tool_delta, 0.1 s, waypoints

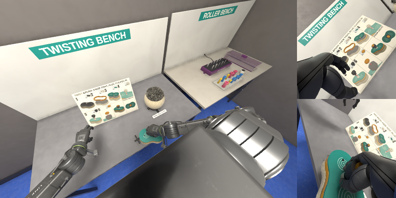R 25 667 214, 0 100 0, -90 0 44, 21, tips 13 30 102, 18 64 105, 3 63 104, -11 67 102, -23 70 92. L -345 598 203, -17 90 40, 16 43 -89, 41, tips 12 -12 104, 20 -66 106, 5 -67 105, -8 -34 55, -18 -33 50. Base. Head -31 52. Camera 790, 0 79 61, 100 0 0

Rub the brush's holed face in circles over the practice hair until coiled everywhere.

R500500499500500499485t501528487i500495500m501491498r500499500 L499500500500500500501i500500500m499500500r500500500l500500499 B500497500 E500500
